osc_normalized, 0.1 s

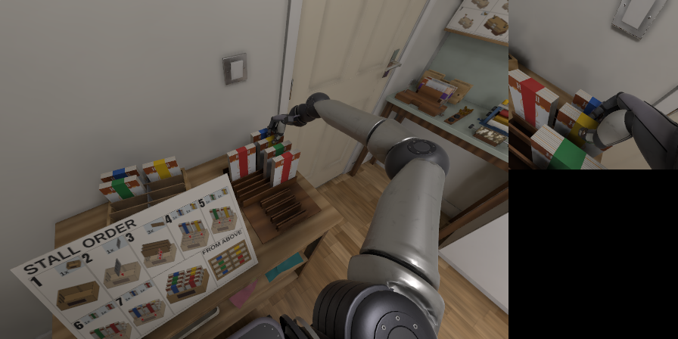R 583 -362 175, -1 40 -92, 100 2 0, 7, tips 13 25 104, 13 53 105, 6 36 61, -8 34 55. Base. Head -29 49. Camera 119 -40 649, 58 -32 -75, -48 -88 0

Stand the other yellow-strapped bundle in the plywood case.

[0.001, -0.001, 0.069, 0.000, 0.000, 0.000, 1.00, 0.000, 0.009, -0.004, 0.001, -0.007, -0.002, 0.000, 0.000, 0.000, 0.000, 0.000, 0.000, 0.000, 0.000, 0.000, 0.000, 0.000]
